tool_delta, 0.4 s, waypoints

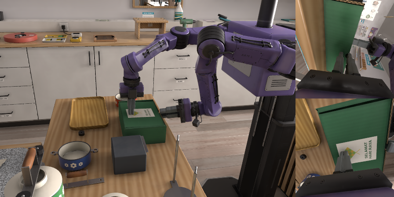R -55 510 970, -1 100 0, 98 1 19, 0. L 83 532 998, -98 18 2, -19 -98 -4, 14. Base. Camera 603, 1 42 91, 100 -3 0

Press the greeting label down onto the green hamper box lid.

R500539503499500499505 L500500502500500500499 B500500500
